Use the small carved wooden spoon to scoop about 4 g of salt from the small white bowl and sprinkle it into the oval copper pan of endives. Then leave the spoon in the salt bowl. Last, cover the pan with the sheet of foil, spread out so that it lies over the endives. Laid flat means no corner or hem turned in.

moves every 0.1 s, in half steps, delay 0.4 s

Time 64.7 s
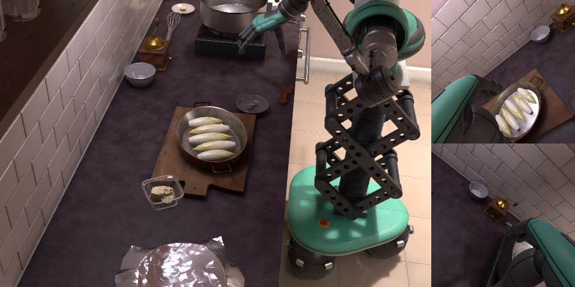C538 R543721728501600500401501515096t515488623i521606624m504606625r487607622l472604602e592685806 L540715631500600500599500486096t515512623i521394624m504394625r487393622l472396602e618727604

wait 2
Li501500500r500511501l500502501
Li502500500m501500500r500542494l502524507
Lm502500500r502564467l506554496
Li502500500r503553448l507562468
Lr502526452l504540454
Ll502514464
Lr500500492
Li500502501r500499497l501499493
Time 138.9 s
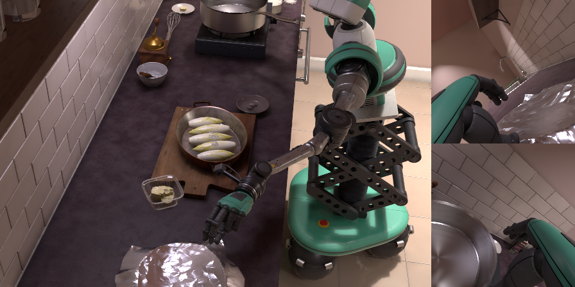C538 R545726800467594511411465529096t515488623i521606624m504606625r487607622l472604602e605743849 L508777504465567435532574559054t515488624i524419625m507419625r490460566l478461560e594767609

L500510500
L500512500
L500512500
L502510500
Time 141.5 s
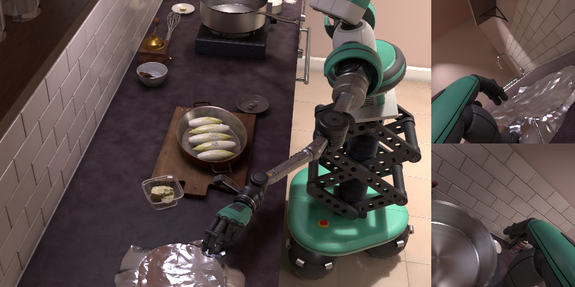C538 R545726800467594511411465529096t515488623i521606624m504606625r487607622l472604602e605743849 L508787505464567435532574559053t515486625i524419625m507419625r490460566l478461560e594770609

L531504533509490496500t499506500
L531504531509488496500
L531504531509488496500
L529504530508490494500t499507500
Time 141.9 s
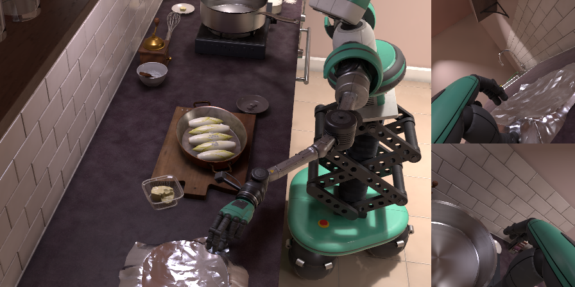C538 R545726800467594511411465529096t515488623i521606624m504606625r487607622l472604602e605743849 L512787508469569435529573562052t515486624i524419625m507419625r490460566l478461560e604765606

L529502532510492494500
L529502532509492496500t499508500
L531504531509492498500
L531504531509492496500t499508500
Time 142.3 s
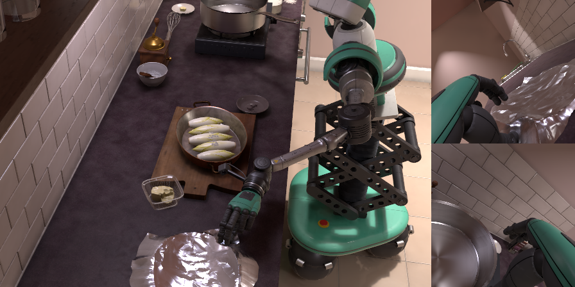C538 R545726800467594511411465529096t515488623i521606624m504606625r487607622l472604602e605743849 L519787515475573437526568569052t515486624i524419625m507419625r490460566l478461560e612758605

L529502530509492496500t499509500
L529502530509492496500
L529502530507494498500
L529502532507498498500
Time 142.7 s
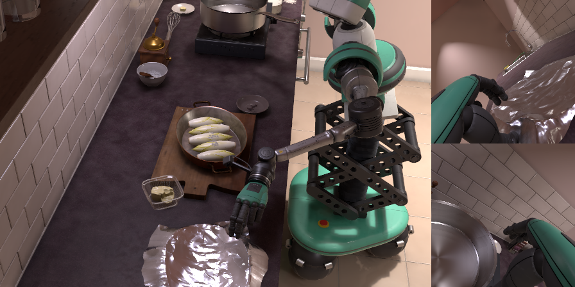C538 R546726800467594511411465529096t515488623i521606624m504606625r487607622l472604602e605743849 L526787523481578440522563575052t515486624i524419625m507419625r490460566l478461560e618752605

L529502532507500498500
L529502532507500498500t499508500
L529502532507500498500
L528502530
